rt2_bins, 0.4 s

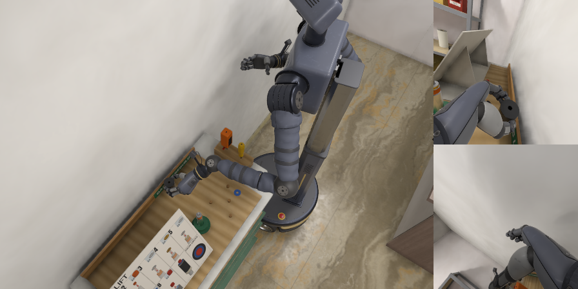R 266 -57 379, -5 96 28, 99 1 15, 96, tips 15 -12 123, 21 106 124, 4 106 125, -13 107 122, -28 104 102. L 430 526 168, 81 7 -58, 8 -100 0, 40, tips 14 -17 124, 23 -73 126, 6 -73 126, -10 -40 59, -21 -40 54. Camera -21 972 1500, 22 -46 -86, -92 -40 -2

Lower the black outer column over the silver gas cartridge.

0 128 128 128 128 128 128 0 128 128 128 128 128 128 128 128 128 128 128 128 128 128 128 93 143 175 128 129 181 186 129 128 128 128 129 128 128 128 128 128 127 127 128 127 126
